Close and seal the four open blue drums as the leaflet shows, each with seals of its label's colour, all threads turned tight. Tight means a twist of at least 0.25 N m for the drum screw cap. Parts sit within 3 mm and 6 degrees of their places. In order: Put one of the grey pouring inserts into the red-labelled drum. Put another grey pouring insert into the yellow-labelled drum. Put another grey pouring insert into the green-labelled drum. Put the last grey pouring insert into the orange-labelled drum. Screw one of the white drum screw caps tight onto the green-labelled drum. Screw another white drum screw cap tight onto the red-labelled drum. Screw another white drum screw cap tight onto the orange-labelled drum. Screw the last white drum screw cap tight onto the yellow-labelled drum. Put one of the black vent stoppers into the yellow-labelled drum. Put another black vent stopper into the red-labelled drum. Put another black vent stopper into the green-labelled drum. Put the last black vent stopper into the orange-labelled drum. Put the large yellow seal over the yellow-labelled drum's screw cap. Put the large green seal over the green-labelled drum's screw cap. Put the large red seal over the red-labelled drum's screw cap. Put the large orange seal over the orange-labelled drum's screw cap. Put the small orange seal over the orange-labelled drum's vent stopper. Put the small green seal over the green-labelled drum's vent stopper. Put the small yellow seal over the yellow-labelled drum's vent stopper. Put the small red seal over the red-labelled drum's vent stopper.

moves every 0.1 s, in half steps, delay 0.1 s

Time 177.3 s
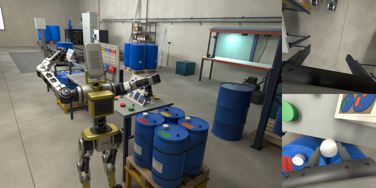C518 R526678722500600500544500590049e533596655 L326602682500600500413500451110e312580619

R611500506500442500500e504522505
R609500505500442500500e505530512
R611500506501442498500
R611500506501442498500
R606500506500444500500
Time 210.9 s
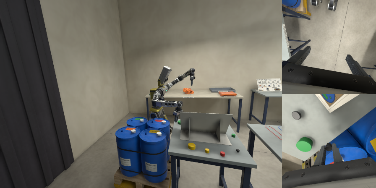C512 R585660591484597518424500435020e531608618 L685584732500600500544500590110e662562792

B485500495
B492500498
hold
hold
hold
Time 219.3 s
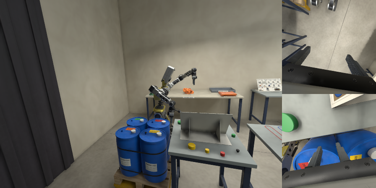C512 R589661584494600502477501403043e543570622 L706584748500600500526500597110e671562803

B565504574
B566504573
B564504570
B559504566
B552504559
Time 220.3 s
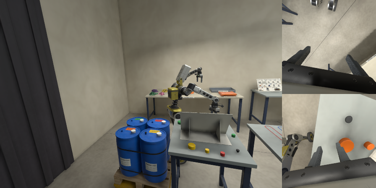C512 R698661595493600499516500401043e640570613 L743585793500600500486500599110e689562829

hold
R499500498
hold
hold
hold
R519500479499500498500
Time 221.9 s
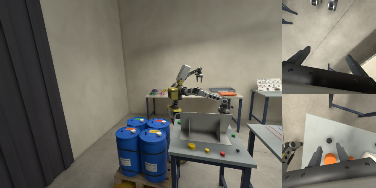C512 R714660578500600500516500401043e653583608 L742585793500600500486500599110e690562829

R501514497
R501526497
R500536500
R500540500
R500540500
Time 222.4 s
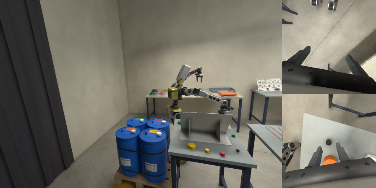C512 R714666577500600500516500401043e655585608 L742585792500600500486500599110e690562829

R500536500
R500528500
R500518500
R500508500
hold
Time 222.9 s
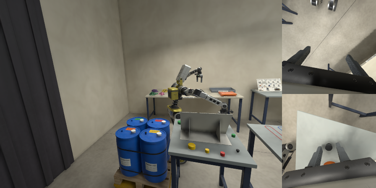C512 R714674577500600500516500401043e657588608 L742585792500600500486500599110e690562829

hold
hold
hold
hold
R497498499
hold
hold
hold
R500500500500500500466
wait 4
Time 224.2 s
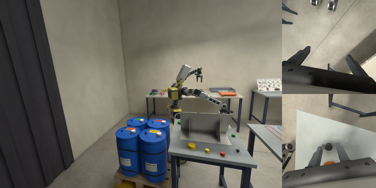C512 R714674577500600500516500401043e656587608 L742585792500600500486500599110e690562829

hold
hold
hold
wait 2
R500470500
R496440504
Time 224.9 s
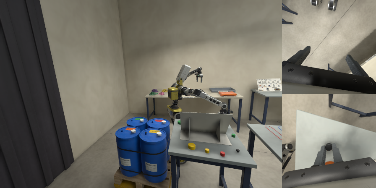C512 R714672577500600500516500401021e656586608 L743585792500600500486500599110e690562829

R479432521
R461448546e446448513
R447470564
R438490573
R436500577
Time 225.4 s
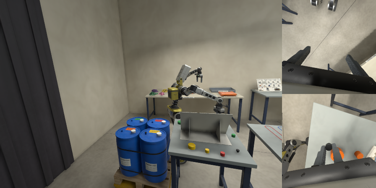C512 R703660590500600499516499401021e643572612 L742585793500600500486500599110e690562829

R436502579
R435500580
R436500577
R441500570
R452500560e466476526
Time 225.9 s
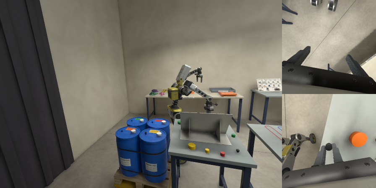C512 R686660610501600499516499401021e631560621 L742585793500600500486500599110e690562829

R470500535
hold
R500502500
hold
R500500500
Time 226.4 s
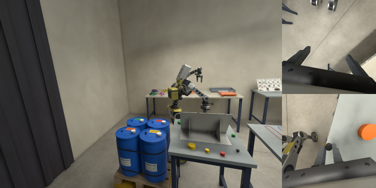C512 R683660615500600500516500401021e628559623 L742585792500600500486500599110e690562829

hold
B498500497
B493500489
B486500478
R497500499 B479501467
L498498496 B473501456
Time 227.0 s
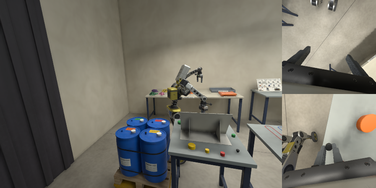C512 R670660611500600500510500401021e616559623 L741585785500600500492500600110e690562825

R497500499 B467502446
R497500499502502499500 B462502438
B458502432
B455503427
L499500498 B453504423
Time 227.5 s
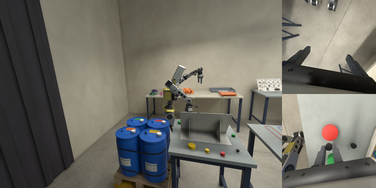C512 R625660605500600500488500401021e580559627 L730585761500600500513500599110e690562812

R498500501 B452504421
R498500501498500501500 B452503421
B453503423
B455503427
B459503432
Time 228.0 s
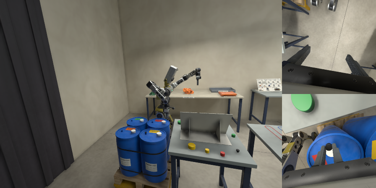C512 R557661615500600500458500409021e516559652 L705585729500600500543500590110e682562789

B463502439
B468502447
R502500499 L503500501 B474501457
B480501467
R504500498 B487500479
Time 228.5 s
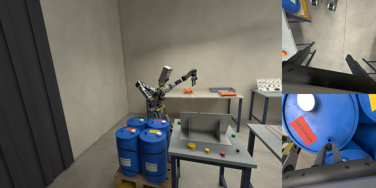C512 R522660629500600499443500418021e490559671 L688584716500600500559500581110e676562779

R504500498 L503502501 B494500490
R504500498
L503502501
hold
hold
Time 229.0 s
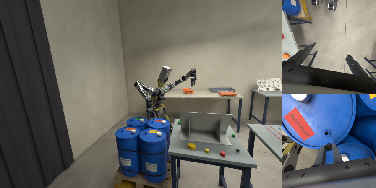C512 R517660631500600500440500420021e484559676 L685585714500600500561500579110e674562777

hold
hold
R515502490
R530506480
R532518479
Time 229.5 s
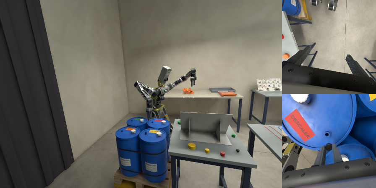C512 R519661630500600500440500420021e485559675 L685585714500600500561500579110e674562777

R524528486
R513530494
R504526498
R500522500
R500520500
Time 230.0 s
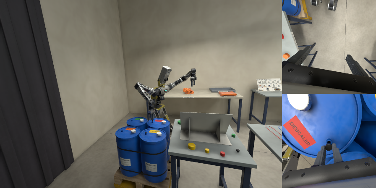C512 R523668628500600500440500420021e487564665 L685585714500600500561500579110e674562777

R500520500
R500520500
R500520500
R500520500
R500512500
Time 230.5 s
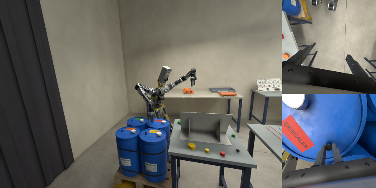C512 R523673627500600499440500420021e487566662 L685585714500600500561500579110e674562777

hold
hold
R500504500
R500498500
hold
hold
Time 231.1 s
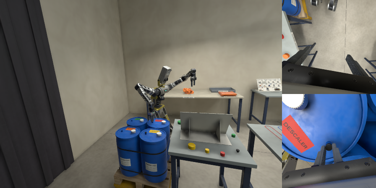C512 R523673627500600500440500420021e487566662 L685585714500600500561500579110e674562777

hold
hold
R500498500500500500522
hold
hold
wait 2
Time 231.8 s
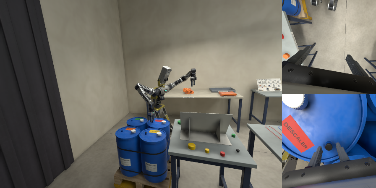C512 R523673627500600500440500420043e487566662 L685585714500600500561500579110e674562777

hold
hold
hold
R502500499
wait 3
Re491512504
Re480526510
Re472534516
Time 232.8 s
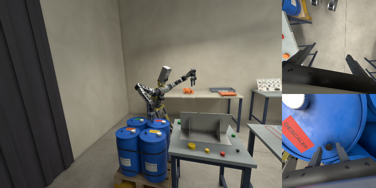C512 R524673627500600500440500420043e487567663 L685585714500600500561500579110e674562777

Re472536516
Re476540514
Re477538516
Re479538515
Re480540514
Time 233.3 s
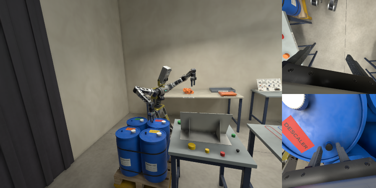C512 R524673627500600499440500420043e478578668 L685585714500600500561500579110e674562777

Re484540513
Re485542514
Re484544517
Re486546516
hold
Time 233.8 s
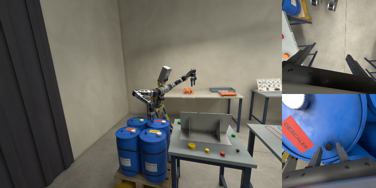C512 R524673627500600500440500420043e475587671 L685585714500600500561500579110e674562777

Re497516504
hold
hold
hold
R504466498
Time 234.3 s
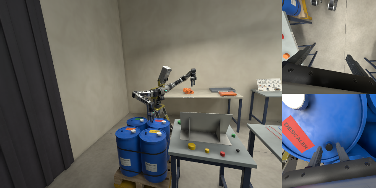C512 R523673627500600500440500420043e474592673 L685585714500600500561500579110e674562777

R513434494
R545438482
R575462467
R594484455e548522407
R599496453e559528403
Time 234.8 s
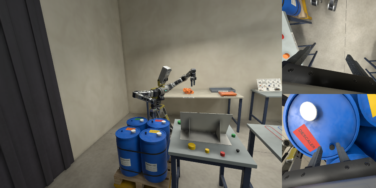C512 R535661622500600500440500420043e479593662 L685585714500600500561500579110e674562777

R600500455
R600500455
R600500455
R600500455
R600500455
